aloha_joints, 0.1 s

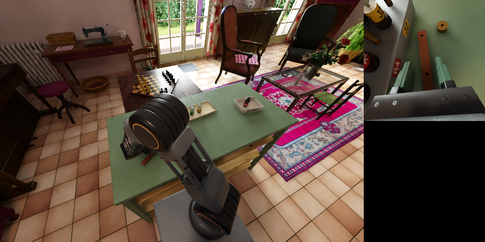R joints -35 28 123 -67 57 -36, 447 92 50, 42 -64 -64, -84 -55 0, 43. Torso joints 424. Base. Camera 13 135 652, 63 -27 -72, -39 -92 0
[-0.604, 0.491, 2.140, -1.163, 0.990, -0.630, 0.46, 0.424, 0.000, 0.000, 0.000]

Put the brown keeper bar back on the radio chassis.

[-0.604, 0.537, 2.137, -1.189, 0.972, -0.585, 0.46, 0.424, 0.000, 0.000, 0.000]
